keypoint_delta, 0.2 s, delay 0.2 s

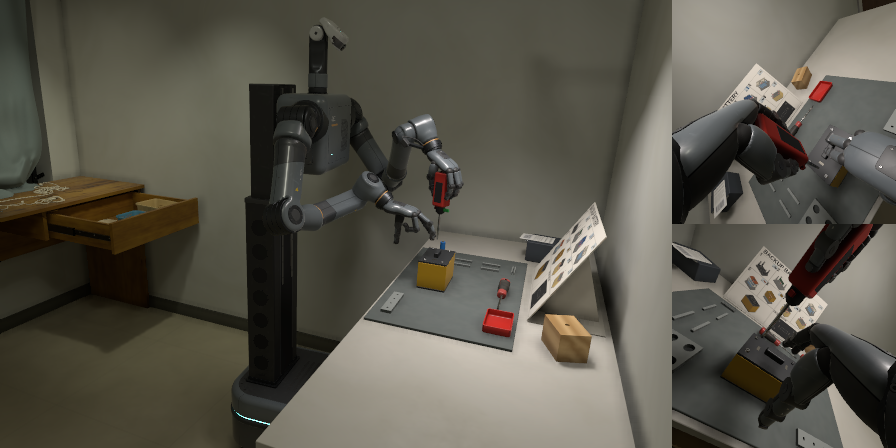R 259 466 1488, 28 95 -11, 87 -30 -39, 96, tips 17 -13 122, 29 106 123, 6 107 125, -13 40 66. L 338 327 1510, 0 100 1, -69 0 72, 36, tips 17 -21 123, 26 -73 125, 6 -73 125, -14 -67 121. Base. Camera 613, 1 28 96, 100 -3 0

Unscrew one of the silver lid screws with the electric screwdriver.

R501540504499500500501500504t500500500i500500500m500500500r500500500 L502515506509501489489501511t504469490i498521494m500514495r500500500 B500500500
